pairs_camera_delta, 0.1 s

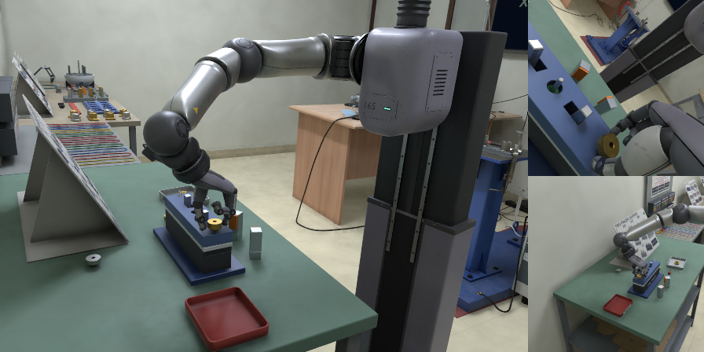R -91 85 785, -6 95 30, 82 -12 55, 20, tips 13 17 104, 13 62 105, 5 37 62, -8 34 55. Base. Camera 436, 5 -95 -31

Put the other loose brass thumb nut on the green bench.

position x=+0 y=+0 z=+1 rotation rx=-1.5 ry=+35.3 rz=+11.2 grip=+1 thumb thumb_x=+0 thumb_y=+0 thumb_z=+0 index index_x=+1 index_y=+0 index_z=+0 middle middle_x=+0 middle_y=+0 middle_z=+0 ring ring_x=+0 ring_y=+0 ring_z=+0 | base forward=+0 left=+0 turn_left=+0.0
